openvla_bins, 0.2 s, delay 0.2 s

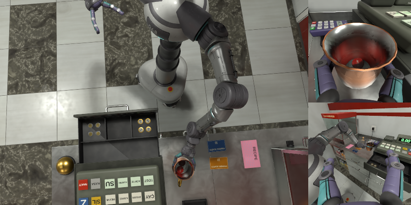R -144 -260 681, 64 77 5, -75 64 -16, 83, tips 0 -50 96, 8 49 97, -8 49 97. L 121 270 893, -28 93 22, -95 -30 5, 68, tips 0 39 97, 8 -40 97, -8 -41 97. Camera 1039, 0 -17 -99

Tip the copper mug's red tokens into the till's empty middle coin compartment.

128 128 128 128 128 128 255 128 128 128 128 128 128 128 128 128 128 128 128 128 128 128 163 128 128 128 128 128 128 128 128 128
